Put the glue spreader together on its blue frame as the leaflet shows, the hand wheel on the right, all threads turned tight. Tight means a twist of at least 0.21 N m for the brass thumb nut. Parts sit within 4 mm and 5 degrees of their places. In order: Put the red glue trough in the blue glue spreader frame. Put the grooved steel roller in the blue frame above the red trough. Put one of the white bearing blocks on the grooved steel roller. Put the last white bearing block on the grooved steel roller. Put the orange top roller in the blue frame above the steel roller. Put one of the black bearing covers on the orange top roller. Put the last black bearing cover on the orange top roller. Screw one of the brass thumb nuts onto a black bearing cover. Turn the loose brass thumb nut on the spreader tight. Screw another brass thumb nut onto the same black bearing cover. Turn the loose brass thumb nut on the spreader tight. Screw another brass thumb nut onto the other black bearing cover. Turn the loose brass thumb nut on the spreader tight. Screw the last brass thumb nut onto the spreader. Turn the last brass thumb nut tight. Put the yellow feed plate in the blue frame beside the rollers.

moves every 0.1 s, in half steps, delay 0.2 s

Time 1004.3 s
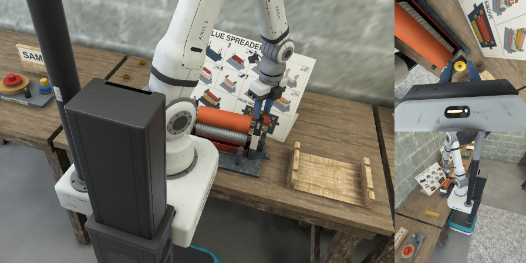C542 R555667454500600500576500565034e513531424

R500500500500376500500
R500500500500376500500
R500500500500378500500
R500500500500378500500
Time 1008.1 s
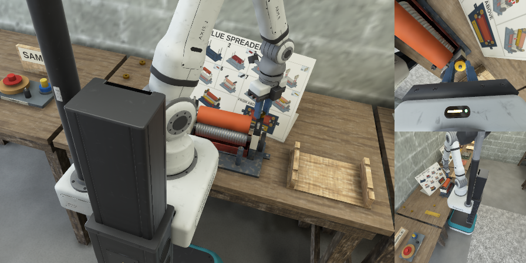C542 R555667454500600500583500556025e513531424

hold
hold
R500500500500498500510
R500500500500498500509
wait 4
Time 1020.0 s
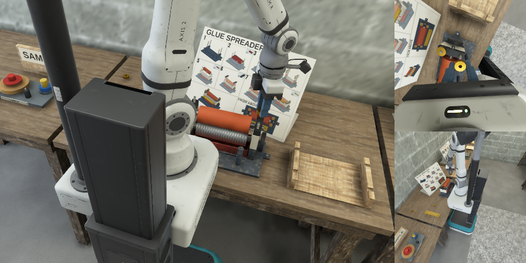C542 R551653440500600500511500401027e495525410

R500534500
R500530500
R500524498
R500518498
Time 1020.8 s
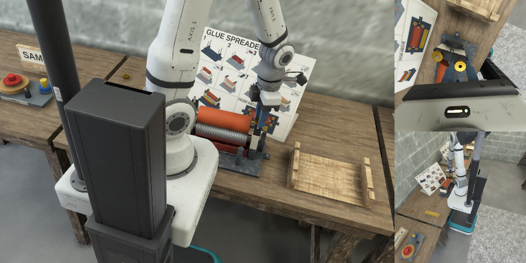C542 R551663439500600500511500401027e504527414

R500512500
R500508500
R500504500
hold
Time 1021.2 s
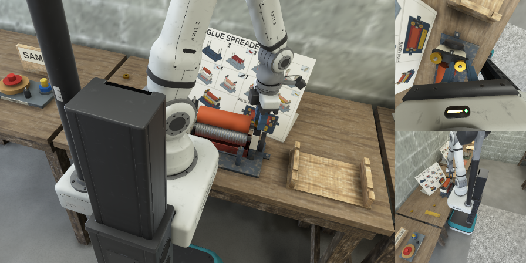C542 R551666439500600500511500401027e507528416

hold
R500502500500548500500
R500502500500596500500
R500502500500622500500
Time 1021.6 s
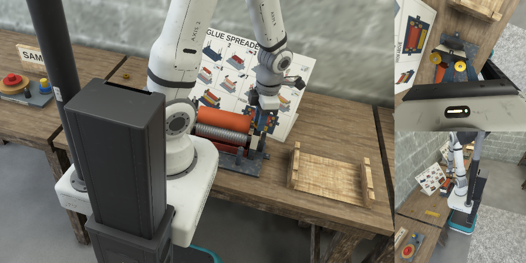C542 R551666439500600500509500400027e507528416

R500502500500624500500
R500502500500624500500
R502502500500624500500
R502502500500624500500
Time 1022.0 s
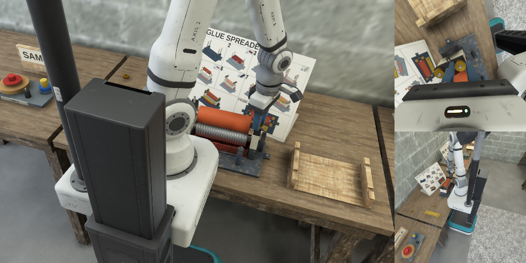C542 R551666439500600500432500426027e507528416

R502502500500624500500
R502502500500624500500
R502502500500624500500
R502502500500624500500
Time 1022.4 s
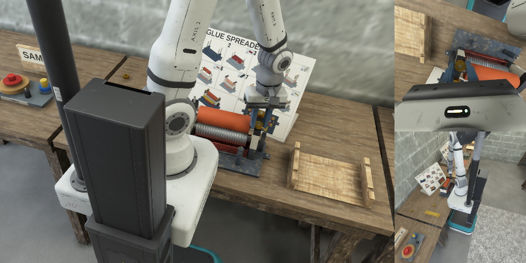C542 R551666439500600500400500504027e508528416

R502500500500624500500
R502500500500624500500
R502500500500624500500
R502500500500624500500
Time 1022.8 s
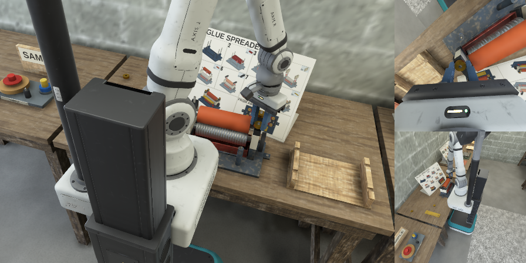C542 R550666439499600500438500578027e508528416

R502500500500624500500
R502500500498624500500
R502500500498624500500
R502500500500624500500
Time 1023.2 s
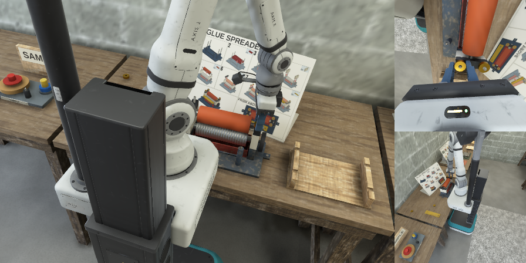C542 R550666439500600500520500598027e508528416

R502500500500624498500
R502500500500624500500
R502500500500624500500
R502500500500624500500
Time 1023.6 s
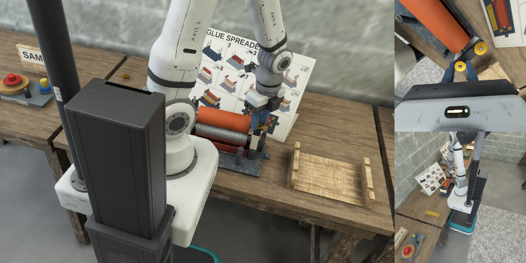C542 R551666439500600500588500548027e508528416

R502500500500622500500
R502500500498622500500
R502500500498614500510
R502500500500576500507
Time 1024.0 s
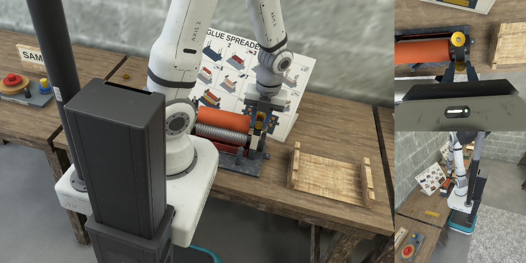C542 R551666439499600500593500464027e508528416

R502500500500526498500
R500500500500460498500
R498500500500410500500
R498500500500386500500
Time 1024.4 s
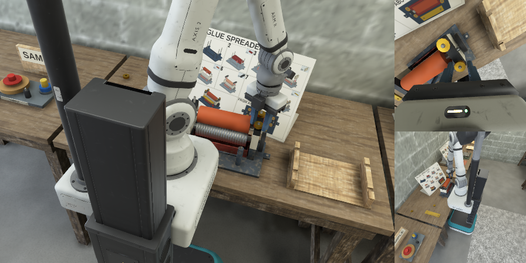C542 R551666440500600500571500430034e508528416

R500500500500380500500
R500500500500380500500
R500500500500380500500
R500500500500380500500
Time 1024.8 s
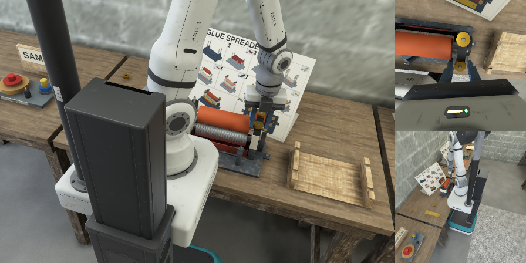C542 R551666440500600500600500502034e508528416

R500500500500380500500
R500498500500380500500
R500500500500380500500
R500500500498380500500
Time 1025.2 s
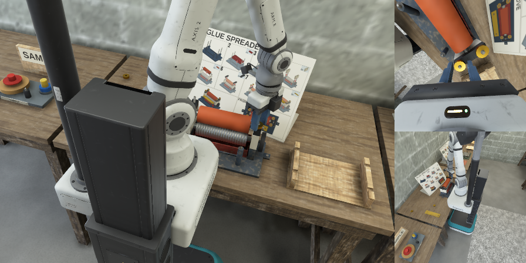C542 R551666440500600500556500583034e508528416

R500500498498380500500
R500500500500380502500
R500500500500380502500
R500500500500380500500
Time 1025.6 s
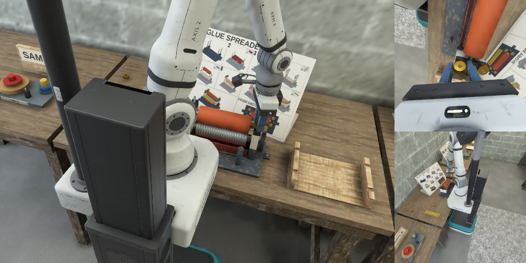C542 R551666439500600500475500597034e508528416

R500498500500380500500
R500498500500382500500
R500500500500382500500
R500500500500380500500
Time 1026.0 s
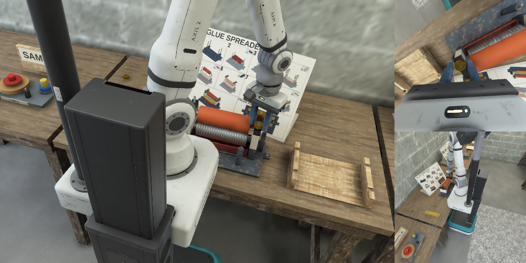C542 R551666439500600500416500555034e508528416

R500500500500380500500
R500500500500380500500
R500500500500380500500
R500500500500380500500
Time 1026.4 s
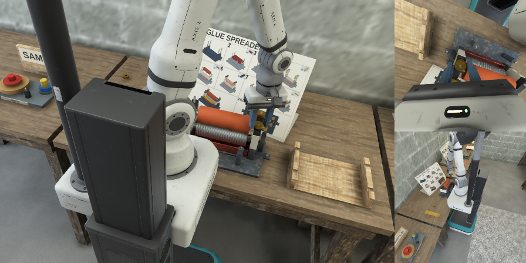C542 R551666440500600500404500474034e508528416

R500500500500380500500
R500500500500380500500
R500500500500388500482
R500500500500426500500
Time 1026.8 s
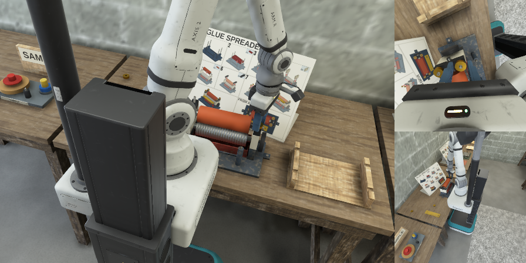C542 R551666440500600500456500410034e508528416

R500500500500468500500
hold
hold
hold
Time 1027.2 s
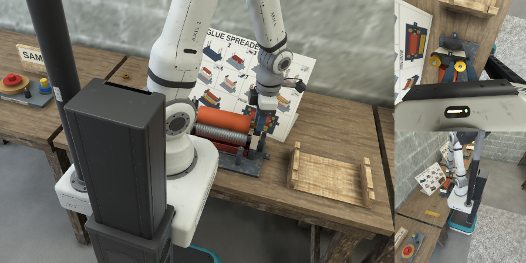C542 R551666439500600499499499400027e508528416

hold
R500500500500548500500
R500500500500594500500
R500500500500618500500
R500500500500620500500
R500500500500620500500
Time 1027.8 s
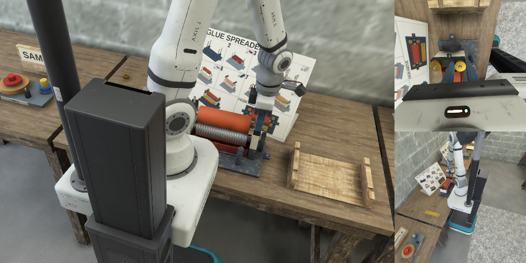C542 R551666439500600499468499405027e508528416

R502500500500620500500
R502500500500620500500
R502500500500620500500
R502500500498620500500
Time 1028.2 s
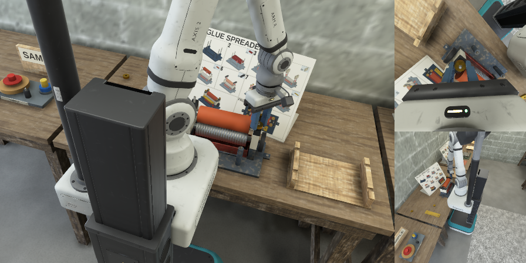C542 R551666439499600500408499461027e508528416

R502500500498620500500
R502500500500620498500
R502500500500620498500
R502500500500620498500
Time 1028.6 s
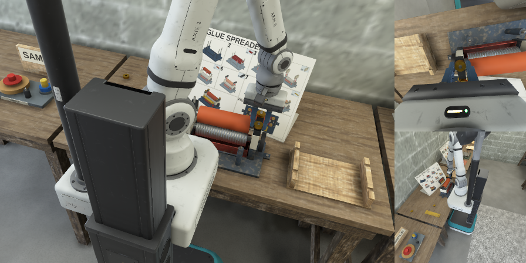C542 R551666439499600499410500543027e508528416

R502500500500620500500
R502500500500620500500
R502500500500620500500
R502500500500620500500
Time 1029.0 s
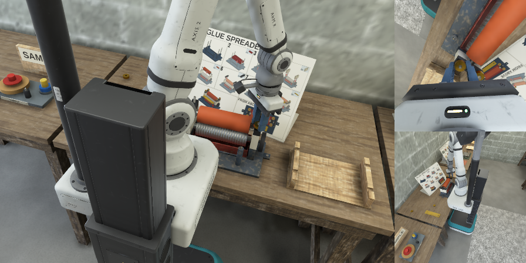C542 R550666439500600500473500596027e508528416

R502500500498620500500
R502500500498620500500
R502500500500618500500
R502500500500618500500
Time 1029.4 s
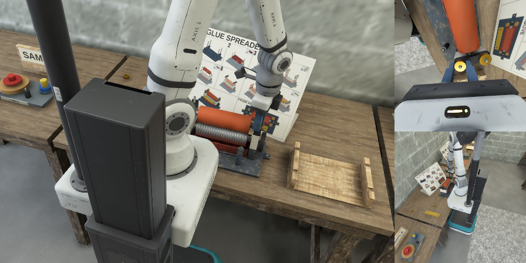C542 R550666439499600500563501578027e508528417

R502500500500620500500
R502500500498620500500
R502500500498620500500
R502500500500620498500
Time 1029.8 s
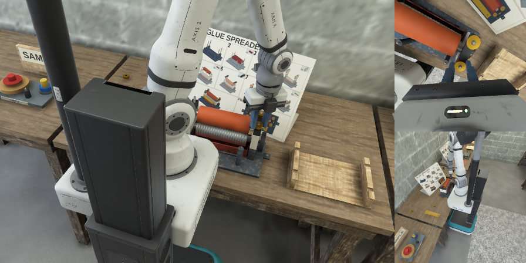C542 R551667439499600500599501515027e508528416

R502500500500612498510
R502500500500574498507
R500500500500524500500
R500500500500460500500
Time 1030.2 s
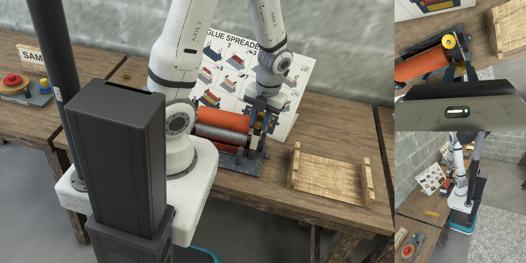C542 R551667439499600500578500437027e508528417

R500500500500410500500
R500500500500386500500
R500500500500380500500
R500498500500380500500
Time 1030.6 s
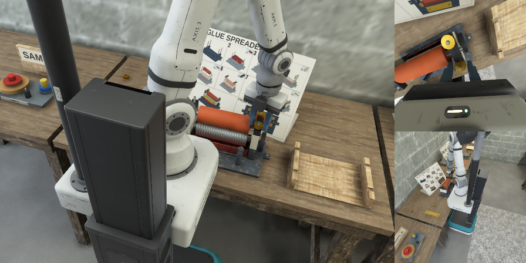C542 R551667440499600500587500451034e508528417

R500498500500380500500
R500500500500380500500
R500500500500380500500
R500500500500380500500
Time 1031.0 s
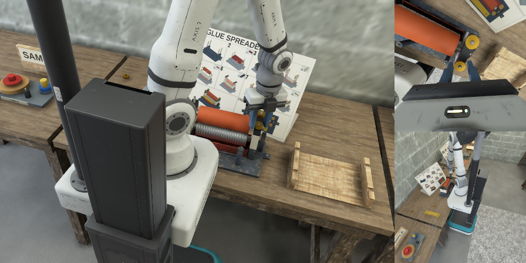C542 R551666440500600499590500543034e508528417

R500500500500380500500
R500500500500380500500
R500500500500380502500
R500500498500380502500
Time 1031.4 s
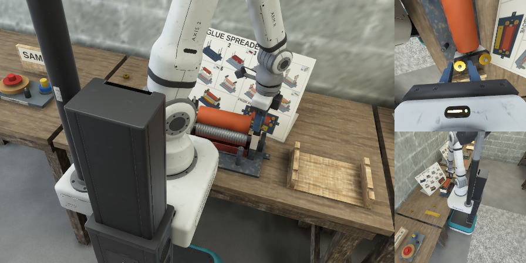C542 R551666440500600500537500593034e508528417

R500500498500382500500
R500500500500382500500
R500498500500380500500
R500500500500380500500
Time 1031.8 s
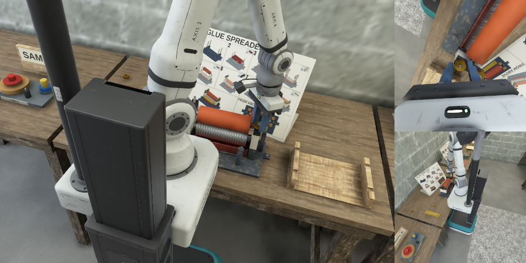C542 R551667439500600500455500589034e508528417

R500500500500380500500
R498500500500380500500
R500500500500380500500
R500500500500380500500
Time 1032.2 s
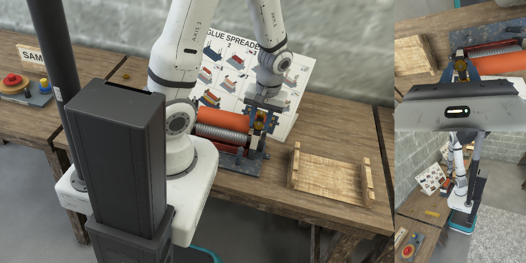C542 R551667439500600500403500526034e508528417

R500500500500380500500
R500498500500380500500
R500498500500380500500
R500500500500380500500
